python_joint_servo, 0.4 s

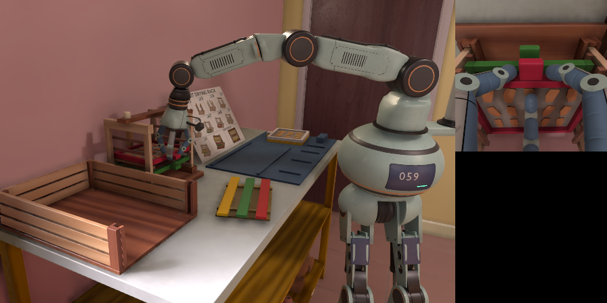R joints 87 72 37 -1 61 -25, 6 -747 918, -7 -16 -98, 48 -87 11, 41, tips 0 -28 147, 24 15 147, -24 14 146. Torso joints 318. Base. Camera 1078 -616 1253, -95 4 -30, 4 100 2
arm.servo_j([1.525, 1.257, 0.652, -0.010, 1.070, -0.441])
arm.gripper.move(0.041)
arm.move_thumb(0.000, -0.028, 0.147)
arm.move_index(0.024, 0.015, 0.147)
arm.move_middle(-0.024, 0.014, 0.146)
torso.move(0.318)
base.move(0.000, 0.000, 0.000)

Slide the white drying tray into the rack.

arm.servo_j([1.517, 1.183, 0.772, -0.012, 1.024, -0.432])
arm.move_index(0.025, 0.014, 0.147)
arm.move_middle(-0.025, 0.015, 0.145)
